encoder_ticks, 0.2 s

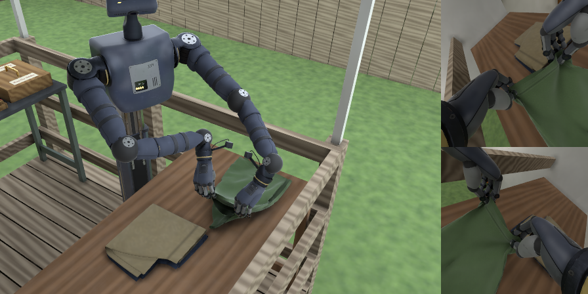R joints 62 2 -98 86 31 -97 139, 492 57 139, 11 18 -98, 70 -71 -5, 0, tips 17 50 120, 23 59 126, 4 55 124, -13 52 121, -28 53 109. L joints 67 11 -79 29 111 -69 -77, 630 95 139, -13 2 -99, -8 100 3, 0, tips 15 -57 117, 23 -60 126, 3 -58 125, -13 -53 121, -28 -54 110. Torso joints 833. Base. Camera 1447 -637 1224, -64 49 -59, 60 80 2
2751,2072,934,3027,2395,941,3627,0,17,50,120,23,59,126,4,55,124,-13,52,121,-28,53,109,2812,2173,1145,2375,3314,1263,1171,0,15,-57,117,23,-60,126,3,-58,125,-13,-53,121,-28,-54,110,833,0,0,2048

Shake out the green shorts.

2755,2067,939,3036,2399,931,3624,0,21,79,101,19,34,114,5,45,119,-13,52,121,-28,53,109,2815,2202,1144,2423,3309,1267,1198,0,21,-76,103,19,-35,115,4,-47,119,-13,-53,121,-28,-54,110,833,0,0,2048
